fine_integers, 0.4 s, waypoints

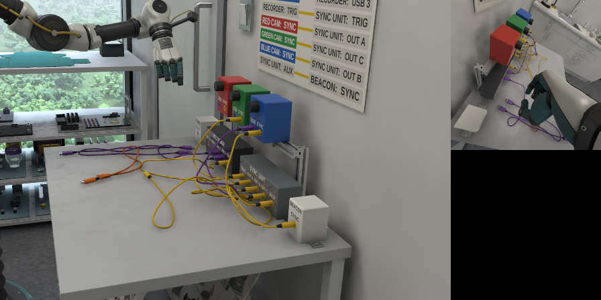R 566 -425 194, 18 -7 -98, -49 -87 -2, 4, tips 18 33 106, 18 62 108, 6 43 74, -10 40 66, -22 39 60. Base. Camera -346 -1588 494, 65 69 -31, 73 -68 3
56640,-42489,19366,29994,-7884,3011,444,1771,3295,10637,1791,6153,10773,646,4325,7427,-985,4010,6601,-2168,3889,5988,0,0,0

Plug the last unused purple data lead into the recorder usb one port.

56522,-42495,19420,29996,-7889,3027,449,1771,3314,10634,1787,6122,10767,643,4337,7451,-988,4001,6600,-2141,3958,5977,1626,2081,-736
